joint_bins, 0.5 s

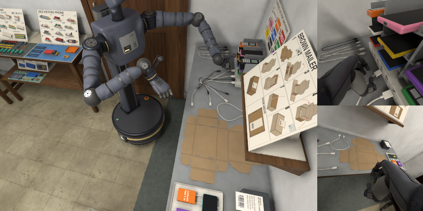R joints 72 37 -67 117 -130 87 -106, 528 -76 988, 0 18 -98, 100 2 0, 13, tips 17 28 106, 17 67 108, 6 43 74, -10 40 66, -22 39 60. L joints 86 52 -120 73 -125 81 -9, 574 552 812, 41 28 -87, 56 -83 0, 11, tips 18 -28 106, 17 -66 108, 6 -44 74, -10 -40 66, -21 -40 59. Torso joints 665. Base. Camera 1079 -580 1804, -50 40 -77, 68 73 -6

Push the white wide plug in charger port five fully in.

128 128 128 128 128 128 128 34 128 128 128 128 128 128 128 128 128 128 128 128 128 128 128 120 120 129 111 130 120 126 21 128 126 128 128 129 128 128 128 128 129 128 128 128 128 128 128 128 128 128
